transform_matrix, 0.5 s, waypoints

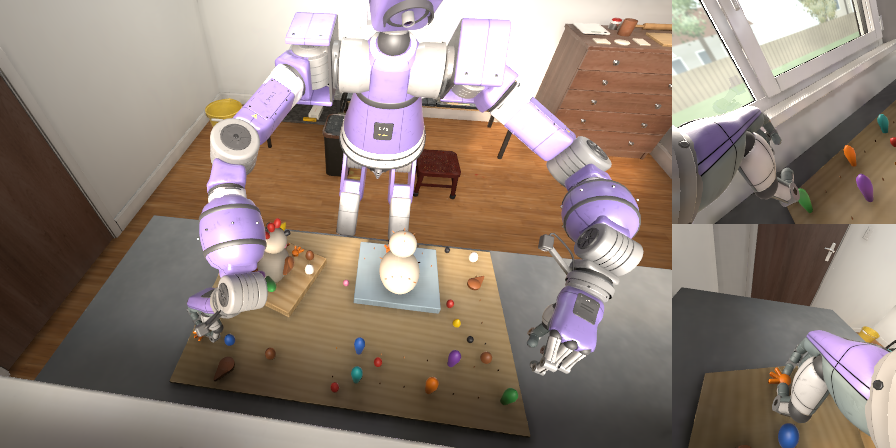R 600 -344 21, 22 -14 -96, -54 -84 0, 5, tips 18 31 107, 18 59 109, 7 44 68, -10 40 61. L 628 279 158, 31 -32 -90, -87 29 -40, 26, tips 17 -18 106, 16 -75 108, 6 -43 74, -10 -40 66. Base. Camera 911 -11 728, -69 -10 -72, -14 99 0
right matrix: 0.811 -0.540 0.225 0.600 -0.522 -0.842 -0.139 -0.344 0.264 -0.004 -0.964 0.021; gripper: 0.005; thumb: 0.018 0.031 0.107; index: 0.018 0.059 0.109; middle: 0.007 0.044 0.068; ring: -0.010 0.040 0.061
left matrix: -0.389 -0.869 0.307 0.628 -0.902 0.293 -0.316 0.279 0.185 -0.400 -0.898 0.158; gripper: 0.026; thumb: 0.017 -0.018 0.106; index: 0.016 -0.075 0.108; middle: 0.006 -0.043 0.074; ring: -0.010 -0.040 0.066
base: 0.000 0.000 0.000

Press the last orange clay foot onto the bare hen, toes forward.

right matrix: 0.608 -0.777 0.162 0.582 -0.751 -0.629 -0.201 -0.320 0.258 0.001 -0.966 0.094; gripper: 0.000; thumb: 0.017 0.032 0.105; index: 0.019 0.054 0.106; middle: 0.007 0.045 0.064; ring: -0.010 0.042 0.058
left matrix: -0.389 -0.869 0.307 0.628 -0.903 0.293 -0.316 0.279 0.184 -0.400 -0.898 0.158; thumb: 0.016 -0.018 0.107; index: 0.016 -0.076 0.108; ring: -0.010 -0.040 0.065
